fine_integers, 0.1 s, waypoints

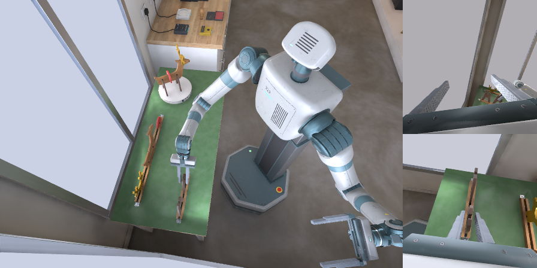R 588 -53 103, 30 39 -87, 79 -61 0, 29. L 301 499 466, 92 -39 -7, -34 -88 34, 128. Base. Camera 649 359 1340, -21 -44 -87, -87 49 -4
58798,-5273,10273,-25508,-12504,-6723,2930,30073,49920,46595,19951,-529,17326,12800,0,0,0

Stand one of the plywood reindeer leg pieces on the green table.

58800,-5088,10271,-25448,-12518,-6685,628,30034,49843,46633,19945,-535,17338,12800,3,32,8
